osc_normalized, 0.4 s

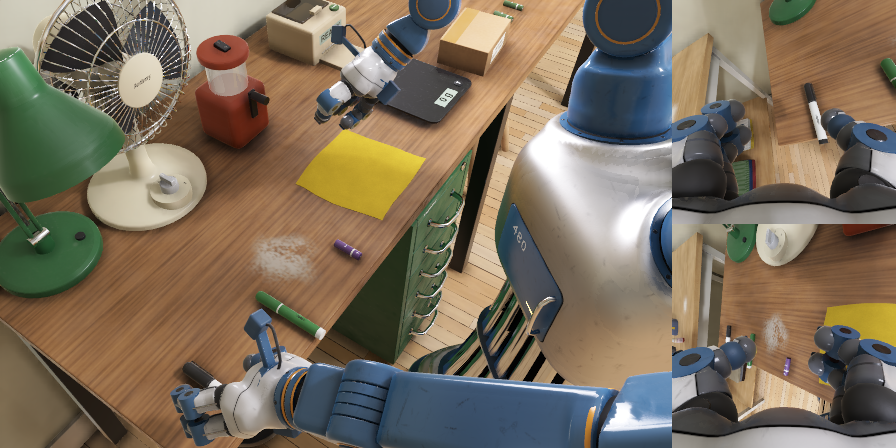R 427 -246 183, 70 10 -71, -50 -64 -58, 50, tips 0 -37 109, 15 36 110, -15 36 110. L 623 151 145, 64 -50 -58, -75 -58 -33, 70, tips 0 47 115, 15 -45 117, -15 -46 117. Camera 547 453 760, -11 -64 -76, -98 18 -1

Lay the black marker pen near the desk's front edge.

[0.000, 0.000, 0.000, 0.000, 0.000, 0.000, 0.13, 0.000, 0.000, 0.000, 0.000, 0.000, 0.000, 0.000, 0.000, 0.000, -0.009, 0.019, 0.025, 0.000, 0.000, 0.000, -0.22, 0.000, 0.000, 0.000, 0.000, 0.000, 0.000, 0.000, 0.000, 0.000]
